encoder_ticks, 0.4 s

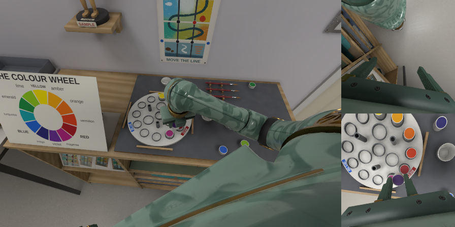R joints 19 33 -34 124 83 -138 -65, 369 -210 910, 16 -4 -99, -28 -96 0, 31. L joints -24 14 -5 108 36 -86 43, 223 275 705, 10 -2 -99, -16 99 -4, 110. Torso joints 401. Base. Head -30 55. Camera 108 -36 1427, 50 -29 -82, -50 -87 0
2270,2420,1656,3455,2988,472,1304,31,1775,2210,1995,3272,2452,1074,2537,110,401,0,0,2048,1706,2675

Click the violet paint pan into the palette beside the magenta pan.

2337,2290,1565,3360,2933,454,1324,21,1775,2210,1994,3271,2452,1075,2537,110,402,0,0,2048,1707,2674
